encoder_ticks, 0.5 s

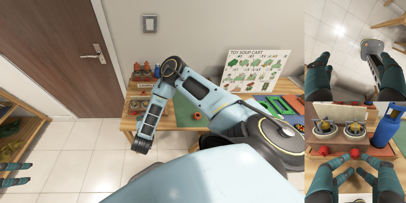R joints 89 7 -137 121 -140 104 65, 394 -141 40, 71 -43 -56, -47 -88 7, 23, tips 19 -19 131, 19 20 131, -19 10 128, -19 -10 129. L joints 144 99 -120 139 -76 111 -45, 292 331 258, 0 0 -100, 0 -100 0, 112, tips 19 66 131, 19 -66 131, -19 -66 131, -19 66 131. Torso joints 703. Base. Head -28 53. Camera 119 -34 593, 53 -29 -80, -47 -88 0
3062,2132,492,3419,452,3228,2789,23,19,-19,131,19,20,131,-19,10,128,-19,-10,129,3688,3172,678,3635,1178,3306,1539,112,19,66,131,19,-66,131,-19,-66,131,-19,66,131,703,0,0,2048,1728,2647

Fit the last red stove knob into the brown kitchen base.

3055,2134,485,3444,416,3240,2840,24,19,-19,131,19,20,131,-19,19,131,-19,-19,131,3688,3172,678,3634,1178,3306,1539,112,19,66,131,19,-66,131,-19,-66,131,-19,66,131,703,0,0,2048,1728,2647
